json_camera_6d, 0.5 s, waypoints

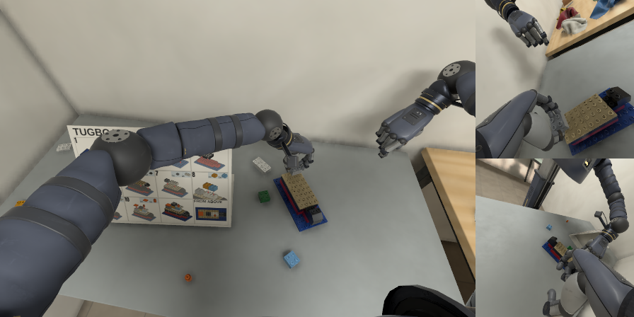R 428 -17 633, 0 60 80, -86 41 -31, 25, tips 16 19 106, 16 75 108, 6 44 74, -10 40 66, -22 39 59. L 178 25 686, 3 62 79, -94 28 -18, 26, tips 15 -26 124, 24 -66 125, 7 -67 125, -10 -43 56, -22 -42 51. Base. Camera 665, 0 -61 -79
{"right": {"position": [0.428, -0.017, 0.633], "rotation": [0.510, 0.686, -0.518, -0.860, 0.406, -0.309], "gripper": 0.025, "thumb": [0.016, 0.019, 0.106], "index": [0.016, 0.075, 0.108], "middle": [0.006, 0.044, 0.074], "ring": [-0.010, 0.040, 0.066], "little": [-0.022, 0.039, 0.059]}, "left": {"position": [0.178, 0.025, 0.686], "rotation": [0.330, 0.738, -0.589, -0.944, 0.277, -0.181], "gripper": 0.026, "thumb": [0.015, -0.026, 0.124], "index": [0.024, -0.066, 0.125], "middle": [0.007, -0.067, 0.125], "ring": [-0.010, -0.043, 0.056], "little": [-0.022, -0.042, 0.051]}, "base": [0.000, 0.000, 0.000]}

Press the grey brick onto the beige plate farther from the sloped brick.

{"right": {"position": [0.427, -0.017, 0.632], "rotation": [0.510, 0.686, -0.518, -0.860, 0.406, -0.309], "gripper": 0.026, "thumb": [0.016, 0.019, 0.106], "index": [0.016, 0.074, 0.108], "middle": [0.006, 0.044, 0.073], "ring": [-0.010, 0.040, 0.066], "little": [-0.021, 0.039, 0.059]}, "left": {"position": [0.180, 0.036, 0.705], "rotation": [0.335, 0.740, -0.583, -0.942, 0.283, -0.182], "gripper": 0.011, "thumb": [0.018, -0.055, 0.114], "index": [0.022, -0.052, 0.121], "middle": [0.005, -0.054, 0.120], "ring": [-0.010, -0.042, 0.056], "little": [-0.021, -0.041, 0.051]}, "base": [0.000, 0.000, 0.001]}
